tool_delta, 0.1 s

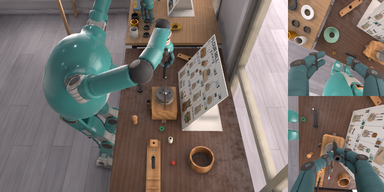R 78 932 941, 6 100 0, 97 -6 23, 4, tips 0 -12 144, 12 9 146, -12 10 146. L -6 877 1251, 0 100 -1, 40 -1 -92, 54, tips 0 36 145, 12 -35 146, -12 -35 147. Base. Camera 1221, -3 79 62, 100 3 0

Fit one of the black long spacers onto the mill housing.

R501499526500500500496t500523486i500482490m500480490 L500500500500500500501t500501500i500500500m500500500 B500500500
